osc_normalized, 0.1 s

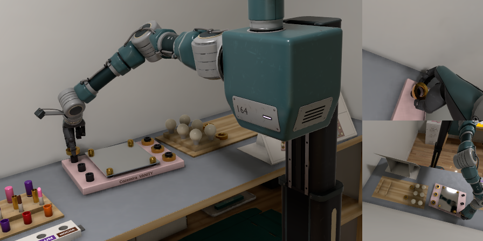R 230 -772 76, 0 0 -100, -30 -95 0, 41, tips 14 17 125, 24 72 126, 7 73 125, -10 43 56, -22 42 51. Base. Camera 768 718 677, -53 -79 -32, -82 57 -7

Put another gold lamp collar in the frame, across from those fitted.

[-0.005, -0.003, -0.040, 0.000, 0.000, 0.000, 0.46, 0.000, 0.000, 0.000, 0.000, 0.000, 0.000, 0.000, 0.000, 0.000, 0.000, 0.000, 0.000, 0.000, 0.000, 0.000, 0.000, 0.000, 0.000]
